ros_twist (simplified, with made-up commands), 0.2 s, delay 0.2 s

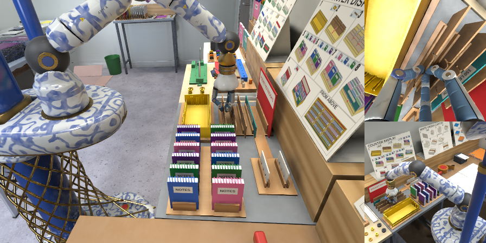R 591 154 51, 0 0 -100, 100 -3 0, 1, tips 0 -10 147, 6 4 146, -6 4 146. Base. Camera 498 -624 507, -9 83 -55, 100 6 -6

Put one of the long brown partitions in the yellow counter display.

twist: {linear: {x: 0.000, y: 0.001, z: 0.124}, angular: {x: 0.00, y: 0.00, z: 0.00}}
gripper: {position: 0.029}
thumb: {thumb_x: 0.000, thumb_y: 0.000, thumb_z: 0.000}
index: {index_x: 0.000, index_y: 0.000, index_z: 0.000}
middle: {middle_x: 0.000, middle_y: 0.000, middle_z: 0.000}
cmd_vel: {linear: {x: 0.000, y: 0.000}, angular: {z: 0.00}}
